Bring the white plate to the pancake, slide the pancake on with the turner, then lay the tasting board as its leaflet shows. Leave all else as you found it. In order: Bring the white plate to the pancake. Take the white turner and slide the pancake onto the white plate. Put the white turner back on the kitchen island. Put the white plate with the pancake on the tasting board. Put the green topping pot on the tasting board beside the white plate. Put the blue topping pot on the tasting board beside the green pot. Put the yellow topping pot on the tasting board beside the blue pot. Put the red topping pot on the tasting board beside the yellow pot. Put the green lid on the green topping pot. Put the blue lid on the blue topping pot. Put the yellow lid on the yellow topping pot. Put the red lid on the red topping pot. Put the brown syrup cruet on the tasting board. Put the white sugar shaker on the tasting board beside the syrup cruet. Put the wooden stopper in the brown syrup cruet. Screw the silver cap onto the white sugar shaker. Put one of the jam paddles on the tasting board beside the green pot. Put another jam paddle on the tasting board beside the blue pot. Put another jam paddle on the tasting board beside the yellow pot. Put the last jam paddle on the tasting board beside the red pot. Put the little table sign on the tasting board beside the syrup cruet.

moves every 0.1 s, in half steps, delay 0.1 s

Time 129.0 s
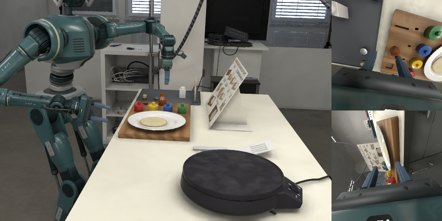C517 R440626632596525513475597496050e314597620 L504609722500600500493500400054e479542795

L547500591
L547502591
L545502587
L546500589e476502532
L546500589e481496523
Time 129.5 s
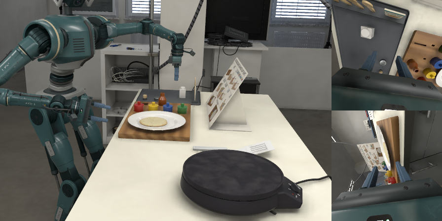C517 R440626632596525513475597496050e314597620 L519609750500600500493500400054e471544809

L541514576e487506516
L528538551e496512506
L516548528e502512499
L507540510
L501526502
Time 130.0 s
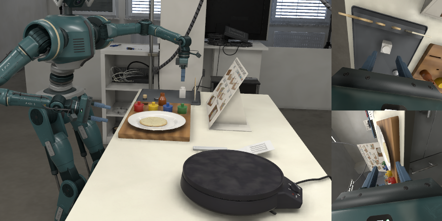C517 R440626632596525513475597496050e314597621 L528615767500600500493500400054e469546812

L500512500
hold
hold
hold
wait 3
L497518499
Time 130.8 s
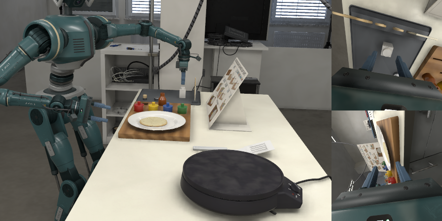C517 R440626632596525513475597496050e314597621 L528619767500600500493500400054e469547812

L497538499
L499550498
L499554498
L500544500
L501530502
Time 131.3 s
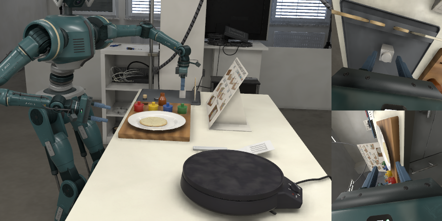C517 R440626632596525513475597496050e314597621 L528629767500600500493500400054e470550810

L500516500
hold
hold
L500498500498500501460
L500500500498500501460
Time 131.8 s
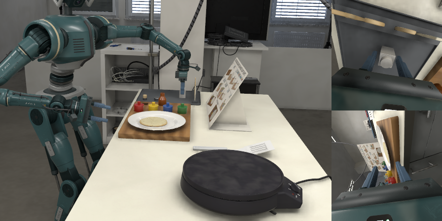C517 R440626632596525513475597496050e314597621 L528633767500600500493500400054e471551809

L500500500500500500460
L500500500500500500460
L500500500500500500464
hold
L500496500
L499482498
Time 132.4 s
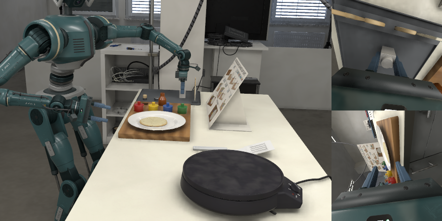C517 R440626632596525513475597496050e314597621 L528633767500600500493500400035e471551810

L495468493
L477464475
L455468456
L440482441
L433494433e503494492
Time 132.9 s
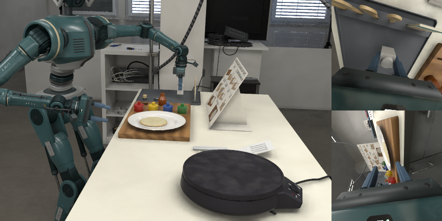C517 R440626632596525513475597496050e314597621 L522626762500600500493500400035e469549812

L431500429e510492487
L431500429e513494484
L429500430
L431498429
L430498427
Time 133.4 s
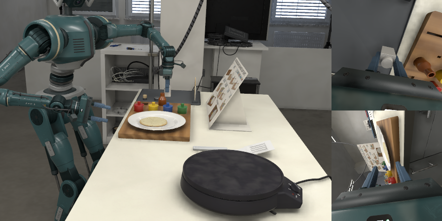C517 R440626632596525513475597496050e314597621 L503626743500600500493500400035e472548808

L431500429
L429500430
L433500433e529496445
L436500436
L446500445
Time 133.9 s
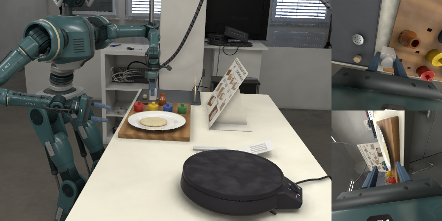C517 R440626632596525513475597496050e314597621 L486626725500600500493500400035e480548795

L462504462
L478508479
L490508491
L497502497
hold
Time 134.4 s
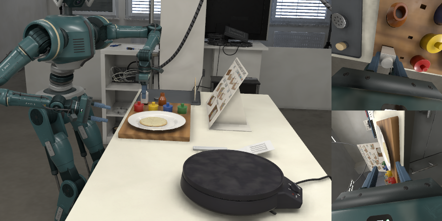C517 R440626632596525513475597496050e314597621 L474627714500600500493500400035e483550786

hold
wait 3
L501502502
L501506502
L501510502
L500510500
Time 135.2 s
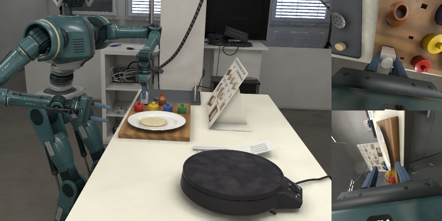C517 R440626632596525513475597496050e314597621 L474628714500600500493500400035e483550786

L500510500
L500510500
L500510500
L500510500
L500510500
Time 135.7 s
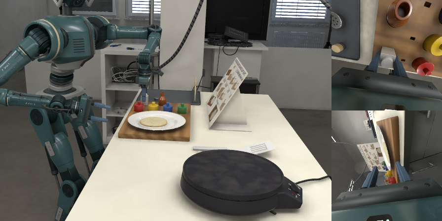C517 R440626632596525513475597496050e314597621 L475631714500600500493500400035e484551785

L500510500
L500508500
hold
hold
L500500500
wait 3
L500500500500500500512
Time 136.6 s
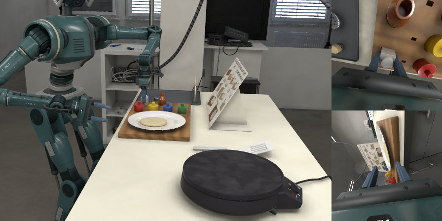C517 R440626632596525513475597496050e314597621 L475633714500600500493500400035e484552785

hold
hold
hold
L500494500
L500482500
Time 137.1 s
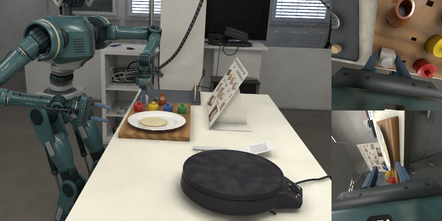C517 R440626632596525513475597496050e314597621 L475633714500600500493500400047e484552785

L500462500
L500440500
L499434513
L500452546
L497472575
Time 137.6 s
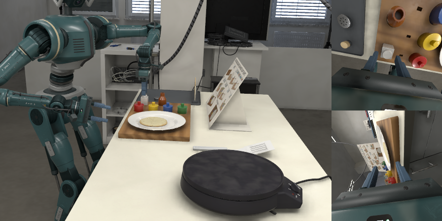C517 R440626632596525513475597496050e314597621 L475621715500600500493500400047e483547788

L497488590
L497498595502500499494
L497502597
L498508588
L499522570
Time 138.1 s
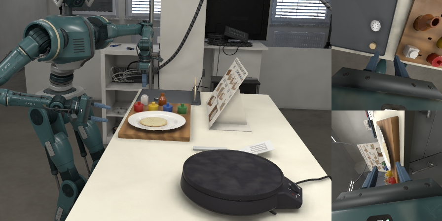C517 R440626632596525513475597496050e314597620 L474617739500600500493500400041e468547813

L498534546
L498536520
L502526504500500500500
L500512500
hold
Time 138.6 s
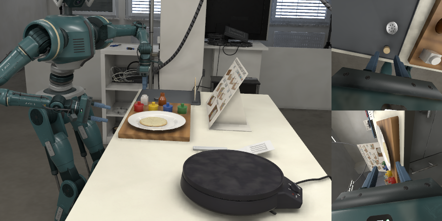C517 R440626632596525513475597496050e314597621 L474624750500600500493500400041e459550822

L500500500
hold
hold
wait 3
L500516500
L500530500e511500491
